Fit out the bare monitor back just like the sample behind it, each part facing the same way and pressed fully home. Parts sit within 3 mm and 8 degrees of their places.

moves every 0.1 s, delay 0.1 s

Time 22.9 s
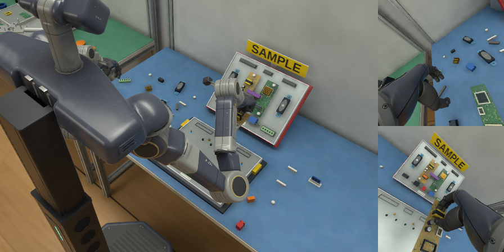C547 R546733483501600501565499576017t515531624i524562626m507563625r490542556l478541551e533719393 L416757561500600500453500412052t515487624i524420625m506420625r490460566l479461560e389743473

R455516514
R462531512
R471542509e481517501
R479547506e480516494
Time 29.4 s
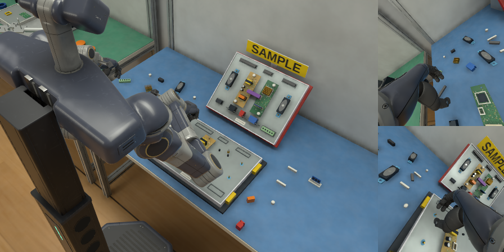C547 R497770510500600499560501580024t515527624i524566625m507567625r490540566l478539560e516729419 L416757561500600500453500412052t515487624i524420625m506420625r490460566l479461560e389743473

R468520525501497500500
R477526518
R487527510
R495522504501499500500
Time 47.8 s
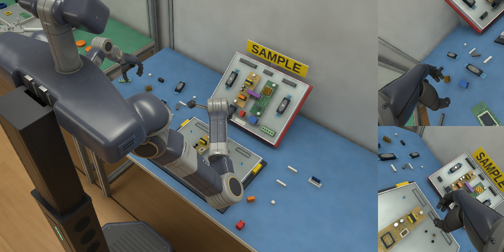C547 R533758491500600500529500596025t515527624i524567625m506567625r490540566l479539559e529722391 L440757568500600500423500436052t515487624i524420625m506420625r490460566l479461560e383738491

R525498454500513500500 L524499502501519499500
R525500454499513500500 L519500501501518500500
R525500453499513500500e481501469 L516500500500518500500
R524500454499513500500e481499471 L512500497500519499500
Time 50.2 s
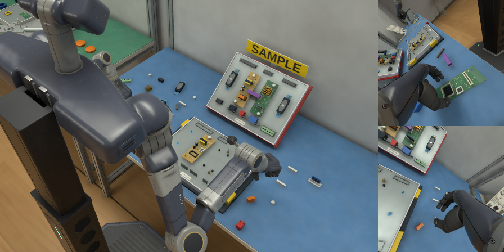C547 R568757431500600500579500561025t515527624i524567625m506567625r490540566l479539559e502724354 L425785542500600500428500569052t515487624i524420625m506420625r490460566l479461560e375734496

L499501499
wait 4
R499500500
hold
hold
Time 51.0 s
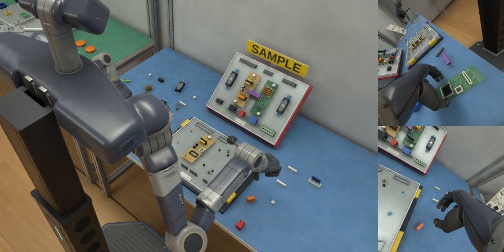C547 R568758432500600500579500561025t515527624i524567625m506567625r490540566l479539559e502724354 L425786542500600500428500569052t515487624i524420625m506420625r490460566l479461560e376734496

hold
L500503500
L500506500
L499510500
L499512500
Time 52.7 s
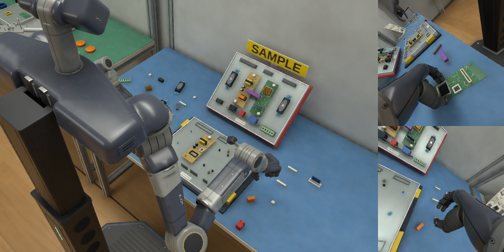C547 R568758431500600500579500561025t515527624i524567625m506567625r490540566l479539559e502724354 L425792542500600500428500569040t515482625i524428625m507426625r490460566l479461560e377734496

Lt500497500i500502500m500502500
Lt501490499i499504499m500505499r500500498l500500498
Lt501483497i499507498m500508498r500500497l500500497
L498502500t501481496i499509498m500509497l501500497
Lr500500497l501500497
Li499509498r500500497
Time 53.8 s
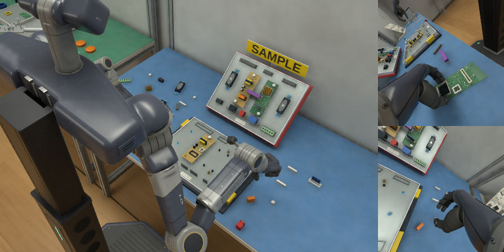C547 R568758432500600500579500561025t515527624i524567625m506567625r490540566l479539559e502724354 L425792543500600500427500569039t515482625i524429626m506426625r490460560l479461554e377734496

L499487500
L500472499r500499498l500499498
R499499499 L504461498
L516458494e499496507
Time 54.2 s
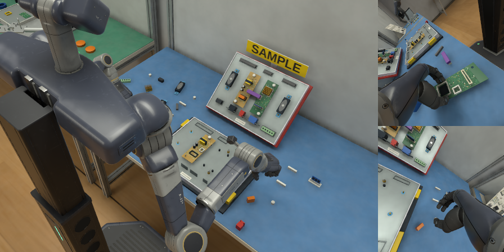C547 R568758432500600500579500561025t515527624i524567625m506567625r490540566l479539559e502724354 L425786543500600500428500569039t513482624i524429626m507426625r490459558l479460552e376734496

L529462490r499499499l500499499
L540475487500500500500
L547487484500499499500
L549495481
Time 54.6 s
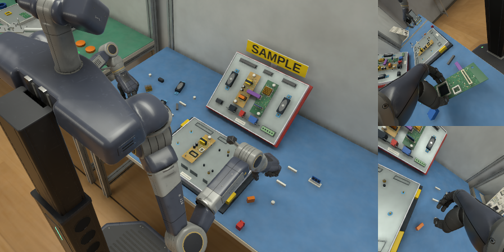C547 R568757432500600500579500561025t515527624i524567625m506567625r490540566l479539559e502724354 L437770539500600500428500569039t513482624i524429626m507426625r490458556l478458551e378733500

L549498480
L548499478500499500500
L547500478e519497510
L547500477500499499500e520496510
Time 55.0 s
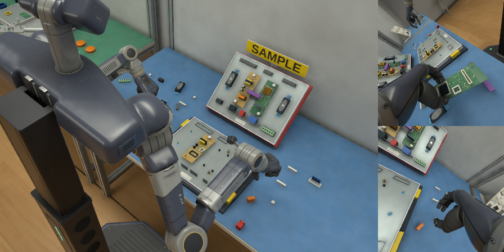C547 R568758432500600500579500561025t515527624i524567625m506567625r490540566l479539559e502724354 L460769531499600500427500568039t513482624i524429626m507426625r490458556l478458551e387733503

L547500475e522496509
L546500474500499499500
L545499473
L544499472500499499500
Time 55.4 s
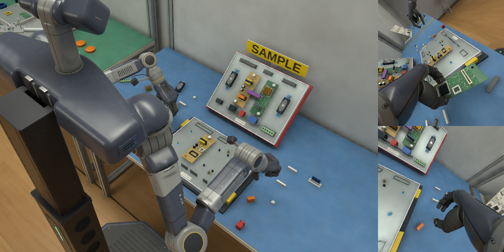C547 R568758432500600500579500561025t515527624i524567625m506567625r490540566l479539559e502724354 L481769521500600500426500567039t513482624i524429626m507426625r490458556l478458551e397731508

L543500470
L543500469501499499500
L542500468501498499500
L541499467e532489500
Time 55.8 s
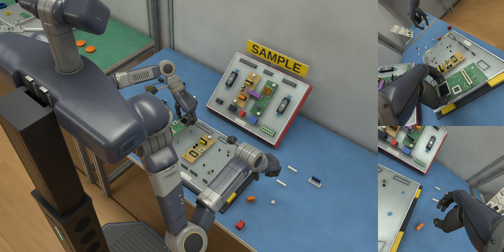C547 R568758432500600500579500561025t515527624i524567625m506567625r490540566l479539559e502724354 L501769508499600500425500567039t513482624i524429626m507426625r490458556l478458551e411728510

L540499467e533488499
L539499466500499499500e534488494
L537500465e534488490
L534501466500499499500e533488488
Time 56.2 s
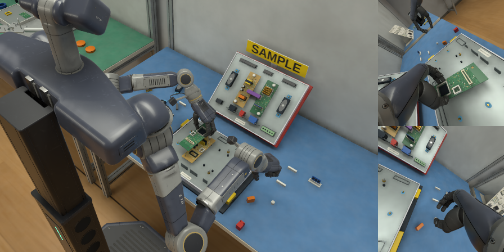C547 R568758432500600500579500561025t515527624i524567625m506567625r490540566l479539559e502724354 L520769493499600500424500565039t513482624i524429626m507426625r490458556l478458551e426723509

L530503468e530489486
L525505473
L519508479500499499500
L511513488
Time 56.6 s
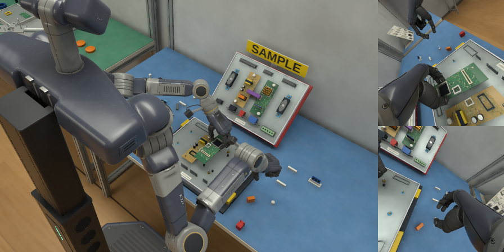C547 R568758431500600500579500561025t515527624i524567625m506567625r490540566l479539559e502724354 L534771478500600500424500565039t513482624i524429626m507426625r490458556l478458551e440718503

L503515496
L499513500
L499508501
hold
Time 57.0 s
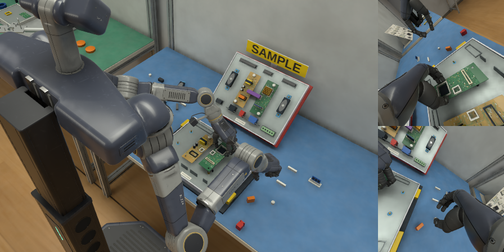C547 R568758432500600500579500561025t515527624i524567625m506567625r490540566l479539559e502724354 L538777475500600500423500564039t513482624i524429626m507426625r490458556l478458551e443718499

hold
L498499500
hold
hold
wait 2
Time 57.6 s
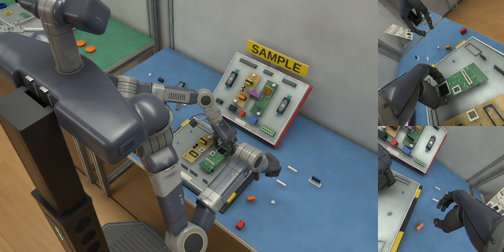C547 R568758432500600500579500561025t515527624i524567625m506567625r490540566l479539559e502724354 L538778476500600500423500564039t513482624i524429626m507426625r490458556l478458551e443718499

L498500500500499500500
L498501500499498500500
L498501500499498500500
L498500500499498500500
hold
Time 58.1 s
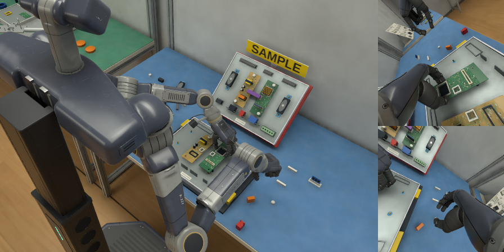C547 R568758432500600500579500561025t515527624i524567625m506567625r490540566l479539559e502724354 L538778476500600499422501562039t513482624i524429626m507426625r490458556l478458551e442719499

L499500500
hold
hold
hold
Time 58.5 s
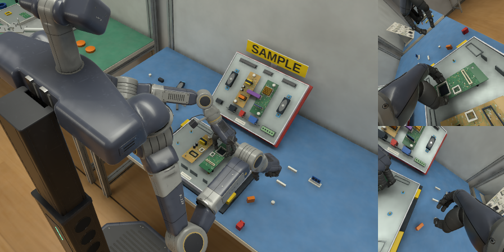C547 R568758432500600500579500561025t515527624i524567625m506567625r490540566l479539559e502724354 L538779476500600498421501562039t513482624i524429626m507426625r490458556l478458551e442719499

L498499500
hold
L498501500
L498503500
L498504499
L499504499
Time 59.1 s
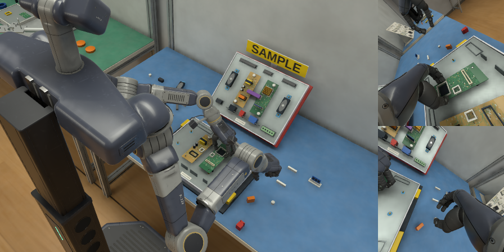C547 R568758432500600500579500561025t515527624i524567625m506567625r490540566l479539559e502724354 L537780476500600498421501562039t513482624i524429626m507426625r490458556l478458551e442719499

L499503500
L499503500
L498504500
L498504500
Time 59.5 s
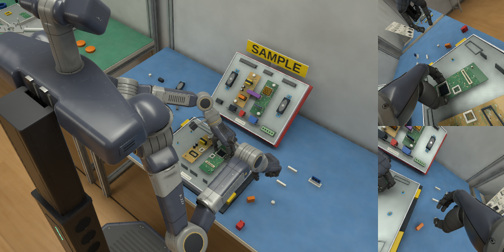C547 R568758432500600500579500561025t515527624i524567625m506567625r490540566l479539559e502724354 L538782475500600498421501562039t513482624i524429626m507426625r490458556l478458551e442719498

L499503500
L499503500
hold
hold
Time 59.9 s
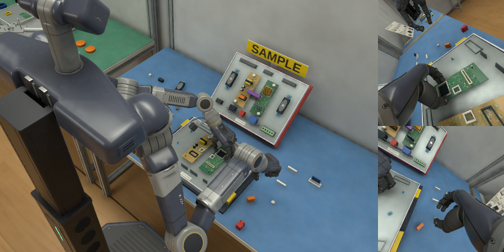C547 R568757431500600500579499561025t515527624i524567625m506567625r490540566l479539559e502724354 L538782475500600498421501562039t513482624i524429625m507426625r490458556l478458551e443719497

L498501500
L498499500i499508498r500499500
Lt503487498i499504499m499506498r500500502l500501501
Lt502496499i500498499m499500499r500501506l501501503
Lt502502500i500494500m500496500r500503506l501502507
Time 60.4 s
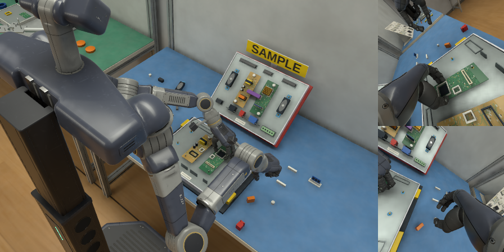C547 R569758432500600500579500561025t515527624i524567625m506567625r490540566l479539559e502724354 L538782475500600498421501562039t513482624i524429625m507426625r490457556l478458551e443719498

Lt502503500i500493500m500496500r500502507l501501505
Ll500501503
Lt501503500i500498500r500499503l500500502
Lr500500502
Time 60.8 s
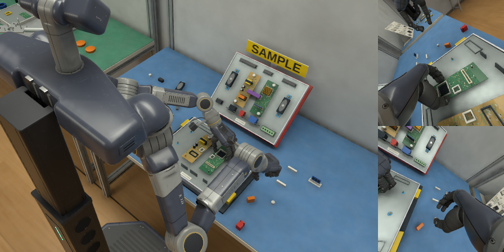C547 R568758432500600500579500561025t515527624i524567625m506567625r490540566l479539559e502724354 L537782475500600498421501562046t515483624i524422625m506422625r490460564l479460557e443719498

Lt500502500l500500502
Lr500500501
hold
Lt500499500l501500501
hold
L498498500
L498493500
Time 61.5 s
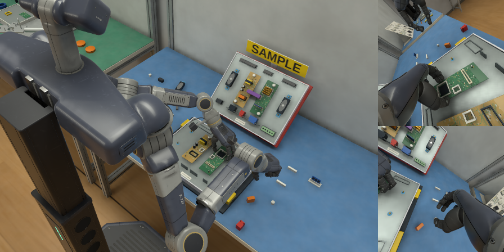C547 R568758432500600500579500561025t515527624i524567625m506567625r490540566l479539559e502724354 L537782475500600498421501562048t515485624i524422625m506422625r490460566l479461559e443719498

L498485501500499500500t500496500i500504500m500504500
L496475508500497500500t500488500i500512500m500512500
L491470517500494500500t500496500i500502500m500502500r500500499
L484477532500489500500i500502500m500502500e478504520
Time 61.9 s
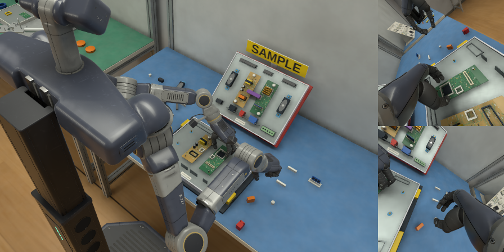C547 R568758431500600500579500561025t515527624i524567625m506567625r490540566l479539559e502724354 L537776477500600498420501560039t515481624i524426625m506426625r490460566l479461560e441719500

L477488543500484500500t500497500i500504500m500504500e470508520
L473495547499482500500t500497500i500505500m500505500
L473498548500482500500t500496500i500505500m500505500
L472499547500481501500i500501500
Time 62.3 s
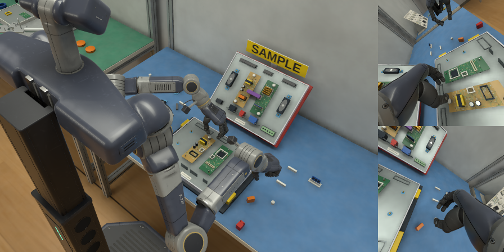C547 R568758432500600500579500561025t515527624i524567625m506567625r490540566l479539559e502724354 L528769494501600498409502541029t515476624i524432625m506432625r490460566l479461560e427723507

L471500545500481501500t500492498i499504499m500504498r500500499l500500499
L469500543500482501500t500499500i500501500m500501500r500500501l500501500
L468499542500482501500t500493499i499504499m500504499r500500499l500500499
L467499542500481500500t499502501i500499501m500498501r500500501l500500501
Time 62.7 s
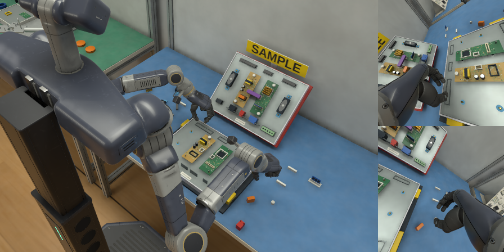C547 R568758432500600501579500561025t515527624i524567625m506567625r490540566l479539559e502724354 L515769514501600498401501513021t516471623i523435625m506435624r490460565l479461559e414729507

L466500540501481500500e475509494
L465500538501482501500
L464500537500482501500t500501500m500499500
L463500536500482501500
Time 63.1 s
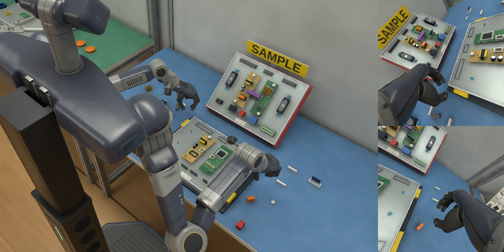C547 R568758432500600500579500561025t515527624i524567625m506567625r490540566l479539559e502724354 L500769532501600498401501484023t515472624i523434626m506434625r490460566l479461560e402734504

L462499534500482500500
L461499533500481500500
L459500531500481501500
L458500530500482501500
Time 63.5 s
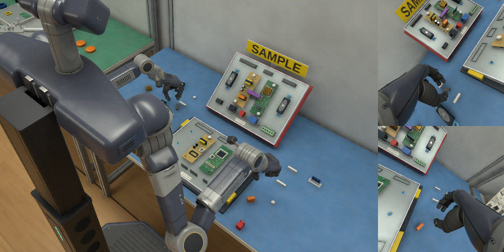C547 R568758432500600500579500561025t515527624i524567625m506567625r490540566l479539559e502724354 L483769547502600498410501456024t515472624i523434626m506433625r490460566l479461560e395737497

L458500529501482501500
L457500527501481501500
L455500526500481501500e491502490
L454499525500482500500
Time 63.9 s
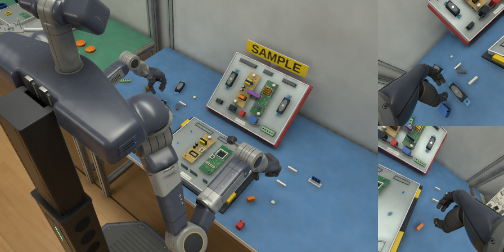C547 R568758432500600500579500561025t515527624i524567625m506567625r490540566l479539559e502724354 L464770560501600499426500433024t515472624i523434626m506433625r490460566l479461560e392740490

L453499523500482500500
L452500521500481501500
L451500521500481501500
L450500520501482501500
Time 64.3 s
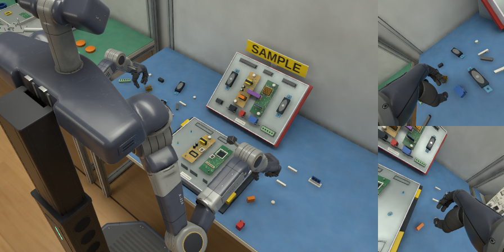C547 R568758432500600500579500561025t515527624i524567625m506567625r490540566l479539559e502724354 L443770570501600499449500414024t515472624i523434626m506433625r490460566l479461560e389741485

L449500518501482501500
L448502516500481501500
L449507514500482500500
L454516512500484500500
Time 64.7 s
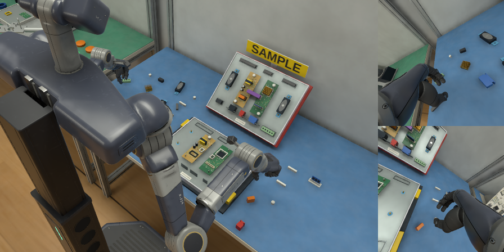C547 R568758432500600500579500561025t515527624i524567625m506567625r490540566l479539559e502724354 L420770578501600500475500403024t515472624i523434626m506433625r490460566l479461560e388741483

L461524509500487501500
L474527506500491501500e497501495
L485526503501495501500
L493519501
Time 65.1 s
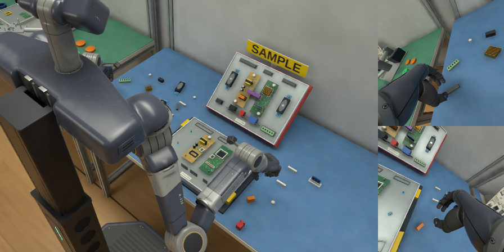C547 R568758432500600500579500561025t515527624i524567625m506567625r490540566l479539559e502724354 L404780582501600499495499400024t515472624i523434626m506433625r490460566l479461560e388742481

L498512499
L499505499500500500500
hold
hold
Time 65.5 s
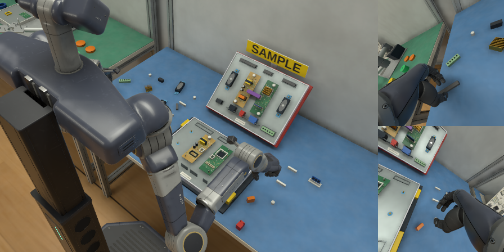C547 R568758432500600500579500561025t515527624i524567625m506567625r490540566l479539559e502724354 L402786582500600500496500400024t515472624i523434626m506433625r490460566l479461560e388742480

hold
L500502500
L501505500
L501509500
L501511500
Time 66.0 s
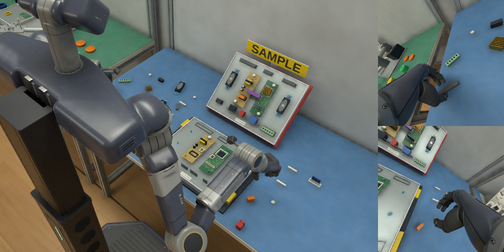C547 R568757432500600500579500561025t515527624i524567625m506567625r490540566l479539559e502724354 L402787583500600500496500400024t515472624i523434626m506433625r490460566l479461560e388742480

L500510500
L499506500
L499503499
hold
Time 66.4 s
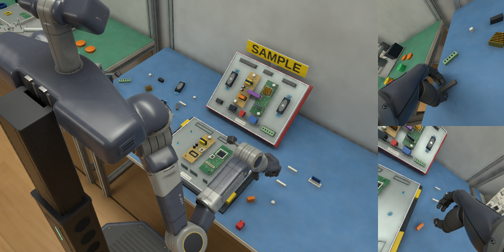C547 R568758432500600500579500561025t515527624i524567625m506567625r490540566l479539559e502724354 L402791583500600500496500400024t515472624i523434626m506433625r490460566l479461560e388742480

hold
Lt500496500i500506499m500504500
hold
Lt500496500i500506499m500505500
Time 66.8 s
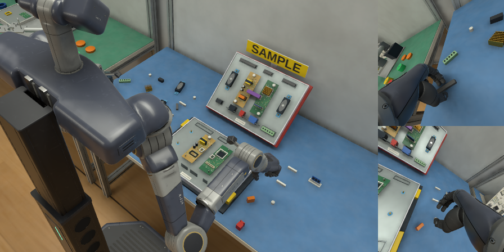C547 R568758432500600500579500561025t515527624i524567625m506567625r490540566l479539559e502724354 L402791583500600500496500400020t515471624i523437625m506435625r490460566l479461560e388742480

Lt500496500i500504500m500505500
Li500503500m500505500
Lt500496500i500504500m500505500
Lt500501500i500502500m500505500
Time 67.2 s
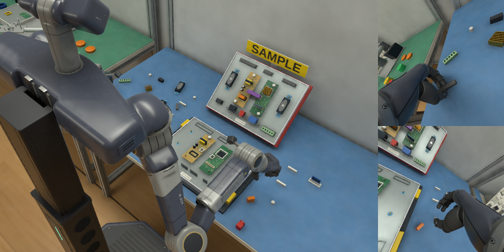C547 R568758432500600500579500561025t515527624i524567625m506567625r490540566l479539559e502724354 L403791583500600500496500400010t515467624i524442625m506441625r490460566l479461560e388742480

Lt500499500i500499500m500501500
Lt501495498i500501499m500501498r500500499l500500499
Lt501489497i499503499m500502498r500500497l500500497
Lt501488496i499505498m499504497l501500497
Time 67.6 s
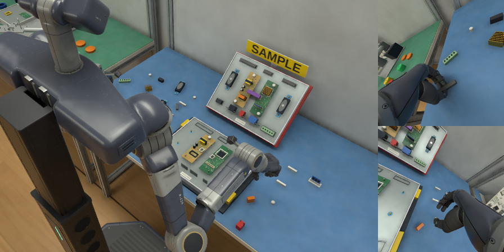C547 R568758432500600500579500561025t515527624i524567625m506567625r490540566l479539559e502724354 L403791583500600500496500400009t515466624i524442625m507442625r490460566l479461560e388742480

Lm499505498r500500497
Lt501491497i499506498r500500497l501499497
hold
Lr500500497
